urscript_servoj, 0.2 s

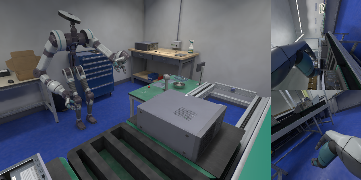R joints -12 26 -16 102 104 31 -7, 427 -278 589, 75 42 -52, 50 -87 1, 24, tips 21 27 153, 22 89 155, 9 54 93. L joints 79 13 -37 64 -96 40 81, 1012 -58 1108, 83 -30 -48, 15 93 -32, 24, tips 21 -27 153, 22 -89 155, 9 -54 93. Torso joints 495. Base. Camera 1974 -881 1496, -63 65 -41, 72 69 -1
servoj([-0.2146, 0.4490, -0.2830, 1.7775, 1.8146, 0.5371, -0.1207]) # right
rq_move(203) # right
set_thumb([0.021, 0.027, 0.153]) # right
set_index([0.022, 0.089, 0.155]) # right
set_middle([0.009, 0.054, 0.093]) # right
servoj([1.3795, 0.2227, -0.6469, 1.1233, -1.6713, 0.6975, 1.4186]) # left
rq_move(204) # left
set_thumb([0.021, -0.027, 0.153]) # left
set_index([0.022, -0.089, 0.155]) # left
set_middle([0.009, -0.054, 0.093]) # left
set_torso([0.495])
set_base([0.000, 0.000, 0.0000])

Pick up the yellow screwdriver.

servoj([-0.2421, 0.4693, -0.2918, 1.7749, 1.8971, 0.6080, -0.1743]) # right
set_index([0.023, 0.089, 0.155]) # right
servoj([1.3807, 0.2230, -0.6469, 1.1244, -1.6720, 0.6974, 1.4197]) # left
set_thumb([0.021, -0.028, 0.153]) # left
